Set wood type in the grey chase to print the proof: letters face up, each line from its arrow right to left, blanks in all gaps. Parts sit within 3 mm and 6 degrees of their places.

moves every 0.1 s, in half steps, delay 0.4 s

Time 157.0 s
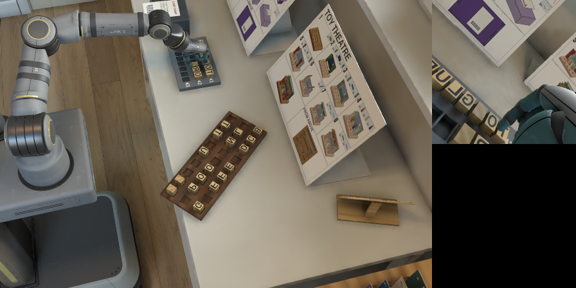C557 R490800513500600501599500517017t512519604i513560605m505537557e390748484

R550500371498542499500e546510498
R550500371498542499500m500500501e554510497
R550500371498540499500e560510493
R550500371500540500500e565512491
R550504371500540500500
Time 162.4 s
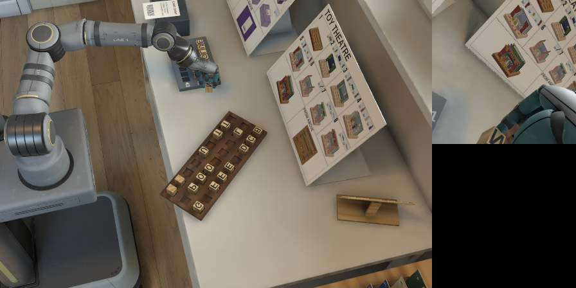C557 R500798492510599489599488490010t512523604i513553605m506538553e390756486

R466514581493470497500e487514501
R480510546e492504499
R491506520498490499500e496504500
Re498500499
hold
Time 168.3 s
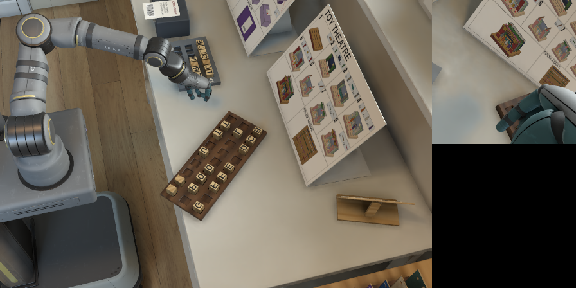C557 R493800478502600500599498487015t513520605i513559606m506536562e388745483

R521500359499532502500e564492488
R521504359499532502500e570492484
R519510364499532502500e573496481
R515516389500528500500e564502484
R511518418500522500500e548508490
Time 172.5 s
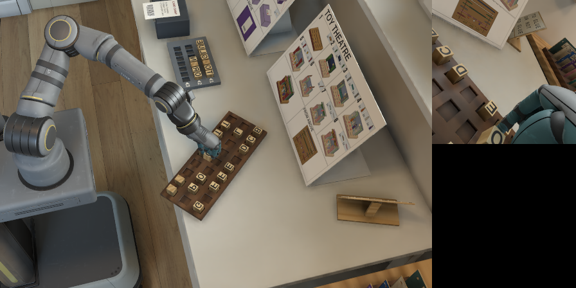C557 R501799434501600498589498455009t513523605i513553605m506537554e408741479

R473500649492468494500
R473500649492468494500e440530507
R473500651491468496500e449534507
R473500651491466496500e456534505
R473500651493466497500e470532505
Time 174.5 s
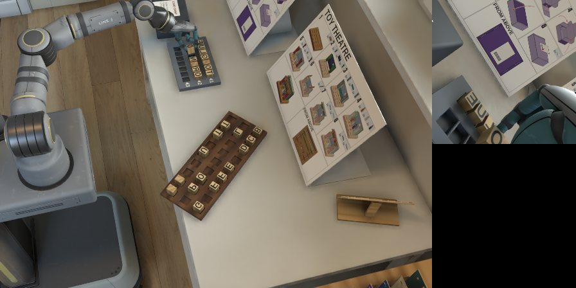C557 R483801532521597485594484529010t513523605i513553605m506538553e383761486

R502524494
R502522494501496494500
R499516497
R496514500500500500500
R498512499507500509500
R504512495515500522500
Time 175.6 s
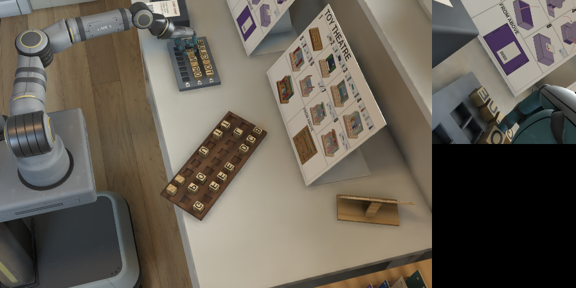C557 R483806532522597489593482532010t513524605i513553605m506538553e382762486

hold
hold
hold
Rt501506499i501494499
Rt499500500i500499500
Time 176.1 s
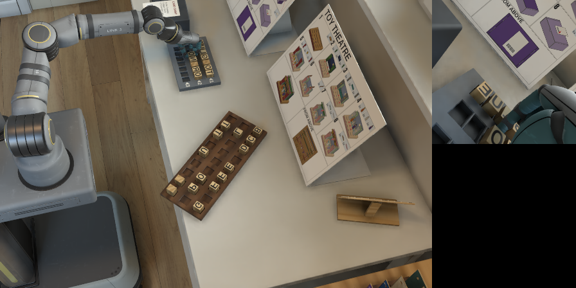C557 R484808531506600501595494530009t513524605i513553605m506538553e387755486

Rt500499500i500501500
Rt500498500i500501500
Rt500498500i500502500
Rt500497500i500503500
Rt500497500
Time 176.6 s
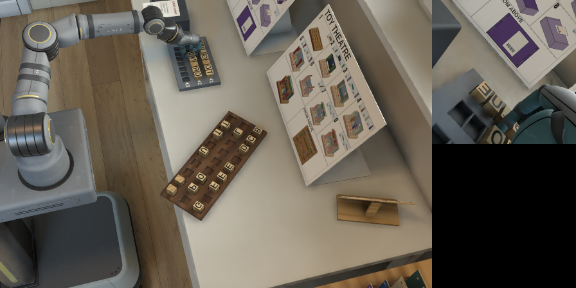C557 R484808531505600501595494530011t513523605i513554606m506538553e388755486

Rt500496500
Rt501497500
Rt501497500
hold
hold
R501488498
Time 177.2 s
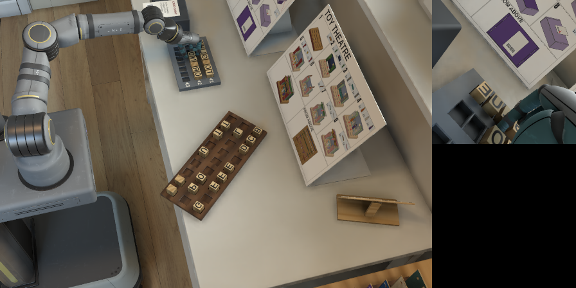C557 R484808531505600501595495530015t513521605i513558606m506538553e388755486

R501478498
R502464496t500501500m500499502
R504456491t499502500m500499505
R513460471499510502500m500498506
R523468447501522503500t499502500m500499506
R533480418501532503500m499500505e504502502
R541488398501538503500m499500502
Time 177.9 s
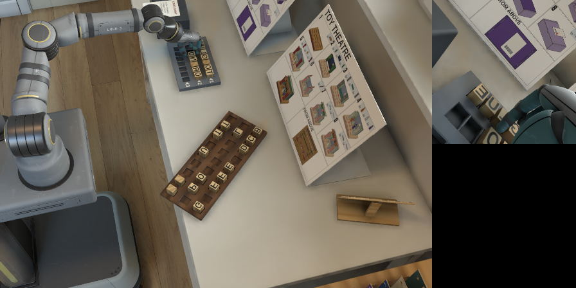C557 R484806531505600501595495530018t514518604i513558606m506538553e387754485

R545496384501542503500m500500502
R547498379501544503500
R548500377499544502500
R548500377499544502500e532510503
R548500377499544502500e540512502
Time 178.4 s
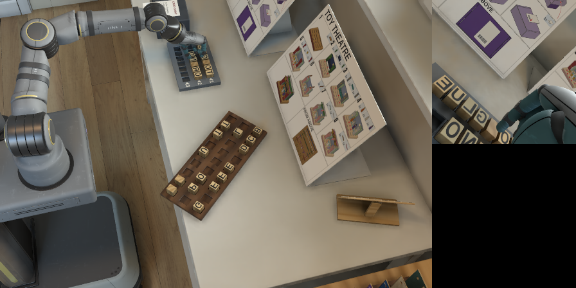C557 R489800520504600501598496517015t513520604i513558606m505536561e388752485

R548500377501544503500e543514501
R549498375501544503500
R548500377501544503500
R548504377499544502500
R546510381499544502500
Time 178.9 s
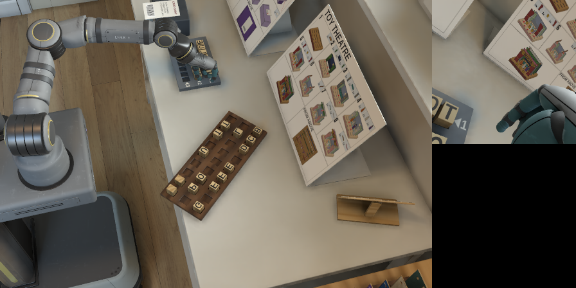C557 R498800497503600500599497488015t513520604i513558606m506536562e393752485

R540514402499538502500e558522492
R528518429499530502500
R517514460
R507508479500510500500
hold
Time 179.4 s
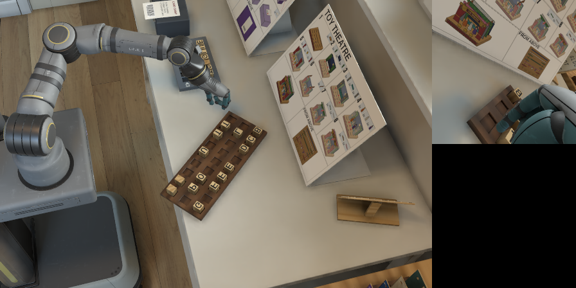C557 R507800476501600500592499462015t513520604i513558606m506536562e404754484

R502500496
hold
hold
R509508495t500499500i500501500
R515516491
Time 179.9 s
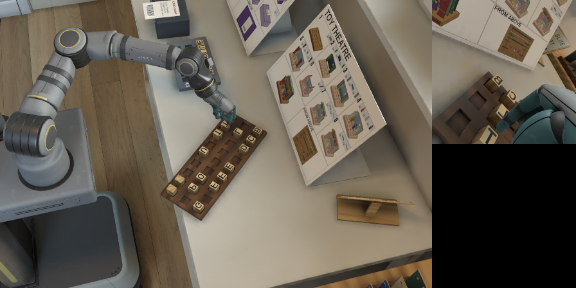C557 R511803464500600500585500447015t513520604i513558606m506536562e409757484

R517520492
R511520494
R505516498
R501512498
R501508498
hold
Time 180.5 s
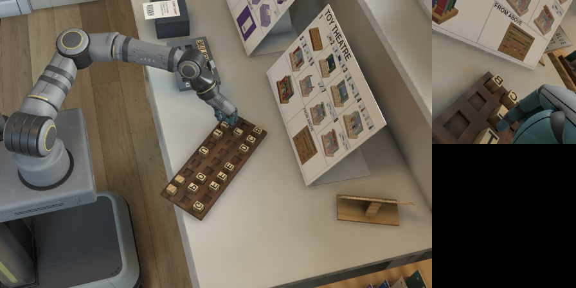C557 R513805463501600500585499447016t513519605i513559606m506536562e411757483

hold
hold
hold
Rt500505500i500493500
hold
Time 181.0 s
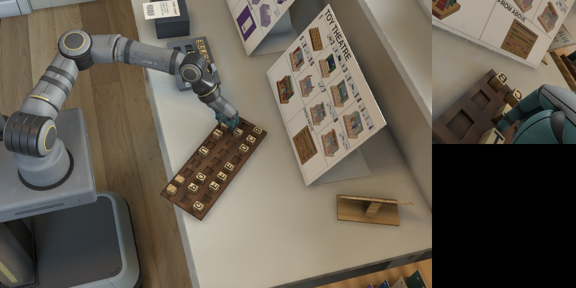C557 R513807463501600500585499447016t513519605i513559606m506536562e412758483

Rt500505500i500493499
Rt500501500
Rt501505499i501493498
Rt501510497i502490497m500500498
Rt501512497i502489497m500500497
hold
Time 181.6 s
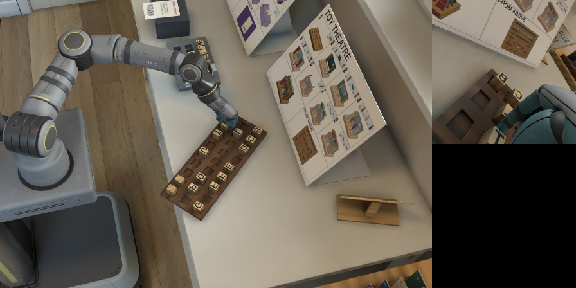C557 R513807463501600500585499447011t513522605i513554606m506536562e412758483

R501494498i501488497m500500497
R501484498m500500497
R500470500t501512497
R499454502i502489496m500500497
R492450518500494500500
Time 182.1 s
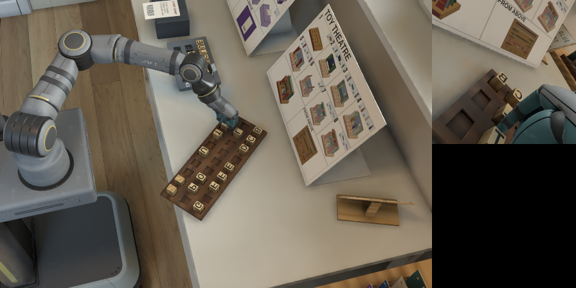C557 R513807463501600500585499447009t513523605i513553605m506536560e412758483

R481458544496484498500e471490507
R468472575493474497500t501511497m500500498
R457486601492466494500
R449494620490462493500
R445498629490458493500m500501499e427514514
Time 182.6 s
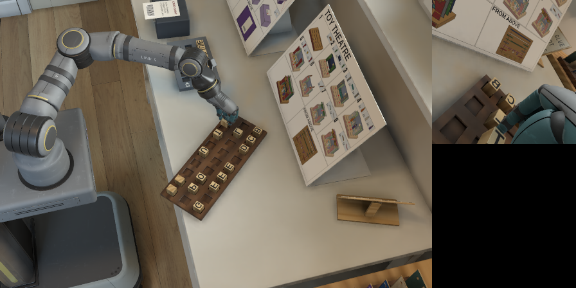C557 R513802464501600500585499447009t513523605i513552605m506536555e411756483

R443498634490458493500
R443498634490458493500
R443498634490458493500
R443500634490458493500
R443500634488458493500e458518502
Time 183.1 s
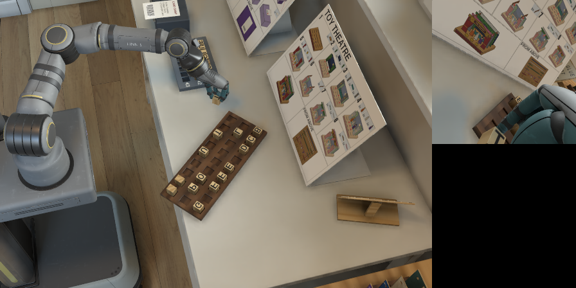C557 R505798483505600494594494467009t513522605i513552605m506537553e399756486

R443500634488456493500e469518502
R443502634490456493500e476518501
R443506634490456493500e486520503
R449510620492460494500
R459512591492468494500
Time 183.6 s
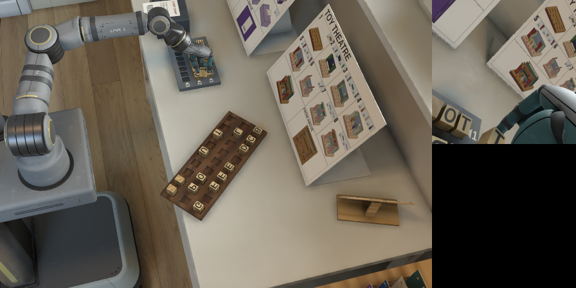C557 R494798509512599489599488495010t513522605i513552605m506537553e388758486

R473514558494476498500
R487508531
hold
hold
hold
